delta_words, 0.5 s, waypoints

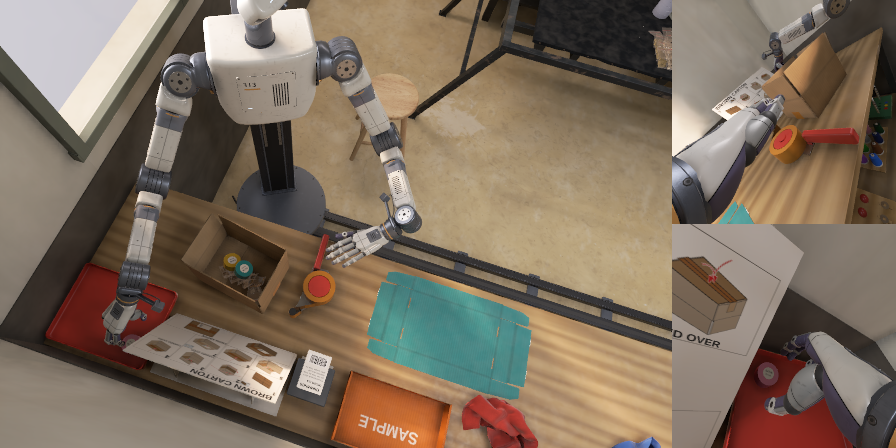R -523 1314 187, -2 99 -12, -59 -11 -80, 72, tips 15 3 124, 24 90 126, 7 90 125, -10 40 66, -21 40 59. L 131 1323 450, -39 91 -18, 82 42 37, 30, tips 56 -104 74, 27 -144 97, 5 -153 102, -18 -145 97, -40 -123 85. Base. Camera 2241, 6 92 38, 100 -6 0

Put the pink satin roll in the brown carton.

R left 33 down 43 near 26 cw 1 tipleft 1 open 1t500500500i500500500m500500500r500500500l500500499 L right 0 tipaway 0 open 1t500500500i500501501m500499500r500500500l500501501 B500500500
